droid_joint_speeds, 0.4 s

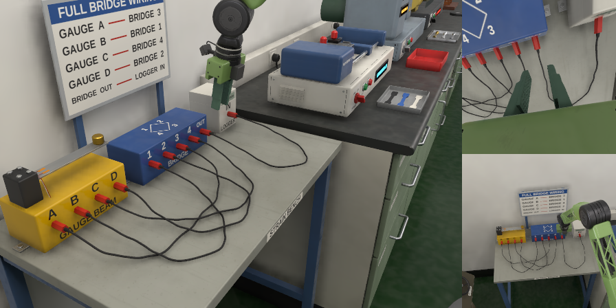R joints 12 46 98 -6 27 22, 918 -190 136, 16 -8 -98, -47 -88 0, 32. Torso joints 685. Base. Camera 831 842 542, 5 -88 -47, -100 -5 0

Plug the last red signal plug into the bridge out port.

[-0.01, -0.09, 0.06, 0.00, 0.03, 0.01, 0.70, 0.000, 0.000, 0.000, 0.000]
